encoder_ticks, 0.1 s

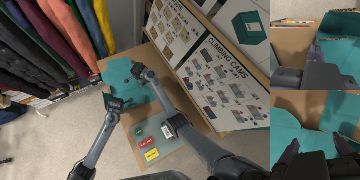R joints 26 -3 -18 74 -32 -95 110, 566 -94 120, 14 -10 -99, -87 -49 -7, 94. L joints 0 5 -33 101 13 -95 118, 387 73 62, 7 1 -100, 99 13 7, 3. Torso joints 768. Base. Head -9 69. Camera 215 -8 855, 36 -5 -93, -15 -99 0
2348,2016,1842,2887,1686,971,3304,94,2044,2100,1669,3194,2191,966,3393,3,768,0,0,2048,1950,2831

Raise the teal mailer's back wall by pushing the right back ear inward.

2370,2008,1841,2847,1790,949,3399,94,2041,2094,1675,3185,2192,966,3391,0,767,0,0,2048,1950,2830
